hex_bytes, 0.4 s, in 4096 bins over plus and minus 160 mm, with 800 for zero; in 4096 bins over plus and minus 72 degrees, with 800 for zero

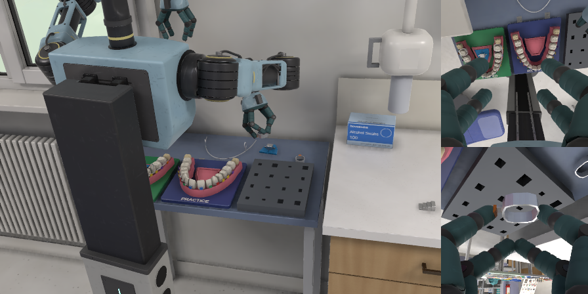R 83 765 1398, 23 86 -46, 90 -1 44, 37, tips 18 -25 131, 19 28 131, -19 7 125, -19 -7 125. L -170 432 1472, 0 100 0, 92 0 -40, 50, tips 19 33 131, 19 -33 131, -19 -33 131, -19 33 131. Base. Camera 913, -4 50 86, 100 8 0

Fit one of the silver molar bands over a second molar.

88365F7B255C7FA399CE08008008008008008008008008008008008007FE7FC7FF8008008008CE800800800800800800800800800800800800800800800
